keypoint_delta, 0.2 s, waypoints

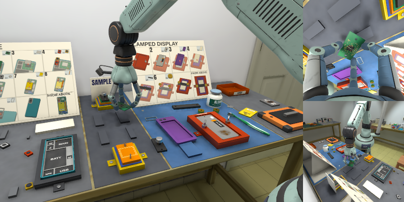R -89 320 686, -1 100 1, 62 0 79, 51, tips 0 -39 147, 26 16 147, -27 16 147. Camera 393, 2 41 91, 100 -4 0

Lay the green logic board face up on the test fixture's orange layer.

R503500471527500501473500498t500505499i499497500m502496499
